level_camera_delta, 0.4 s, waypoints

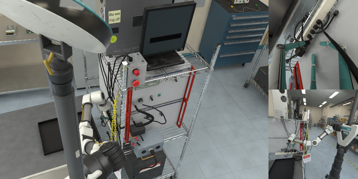R -71 1462 1311, 32 91 28, 81 -41 42, 59, tips 0 -41 200, 30 17 200, -28 17 199. Base. Camera 1608, 4 67 74, 100 -6 0

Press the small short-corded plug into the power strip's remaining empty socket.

R490496499496504490517t500492500i510506499m494503500 B500500500
